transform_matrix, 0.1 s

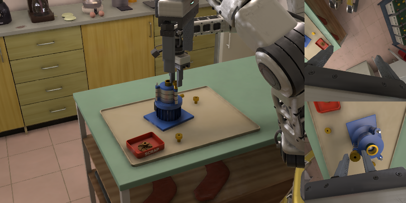R 506 -290 194, 0 0 -100, 83 -55 0, 33. L 321 244 530, 0 0 -100, 0 100 0, 110. Base. Camera 110 899 804, 34 -81 -49, -93 -37 -3
right matrix: 0.554 0.832 0.002 0.506 0.832 -0.554 -0.004 -0.290 -0.002 0.003 -1.000 0.194; gripper: 0.033
left matrix: -1.000 -0.001 0.000 0.321 -0.001 1.000 -0.001 0.244 0.000 -0.001 -1.000 0.530; gripper: 0.110
base: 0.000 0.000 0.000

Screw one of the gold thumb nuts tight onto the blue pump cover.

right matrix: 0.099 0.995 0.002 0.505 0.995 -0.099 -0.002 -0.290 -0.002 0.003 -1.000 0.194
